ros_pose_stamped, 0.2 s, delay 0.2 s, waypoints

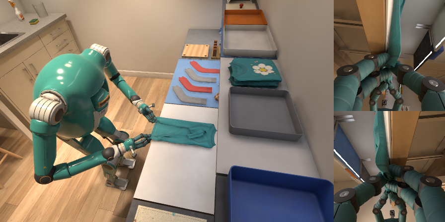R 404 -67 3, 76 65 -6, -7 -1 -100, 0, tips 0 -9 146, 12 6 147, -12 2 147. L 405 70 6, 77 -64 -4, 6 1 100, 0, tips 0 9 147, 12 -7 148, -12 -3 147. Base. Camera 711 -667 877, -20 67 -71, 97 21 -7
right_pose: {position: {x: 0.4044, y: -0.0672, z: 0.0033}, orientation: {x: -0.655, y: 0.316, z: -0.276, w: 0.629}}
right_gripper: {position: 0.0000}
right_thumb: {thumb_x: 0.0000, thumb_y: -0.0089, thumb_z: 0.1459}
right_index: {index_x: 0.0115, index_y: 0.0056, index_z: 0.1472}
right_middle: {middle_x: -0.0115, middle_y: 0.0016, middle_z: 0.1472}
left_pose: {position: {x: 0.4053, y: 0.0703, z: 0.0062}, orientation: {x: 0.648, y: 0.321, z: 0.278, w: 0.633}}
left_gripper: {position: 0.0000}
left_thumb: {thumb_x: 0.0000, thumb_y: 0.0089, thumb_z: 0.1467}
left_index: {index_x: 0.0115, index_y: -0.0070, index_z: 0.1482}
left_middle: {middle_x: -0.0115, middle_y: -0.0031, middle_z: 0.1469}
base: {forward: 0.0000, left: 0.0000, turn_left: 0.000}

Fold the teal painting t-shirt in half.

right_pose: {position: {x: 0.4043, y: -0.0672, z: 0.0024}, orientation: {x: -0.657, y: 0.312, z: -0.272, w: 0.630}}
right_thumb: {thumb_x: 0.0000, thumb_y: 0.0213, thumb_z: 0.1263}
right_index: {index_x: 0.0115, index_y: -0.0185, index_z: 0.1332}
right_middle: {middle_x: -0.0115, middle_y: -0.0224, middle_z: 0.1324}
left_pose: {position: {x: 0.4054, y: 0.0700, z: 0.0058}, orientation: {x: 0.650, y: 0.316, z: 0.273, w: 0.635}}
left_thumb: {thumb_x: 0.0000, thumb_y: -0.0052, thumb_z: 0.1405}
left_index: {index_x: 0.0115, index_y: 0.0035, index_z: 0.1432}
left_middle: {middle_x: -0.0115, middle_y: 0.0027, middle_z: 0.1437}
base: {forward: 0.0001, left: 0.0001, turn_left: 0.000}
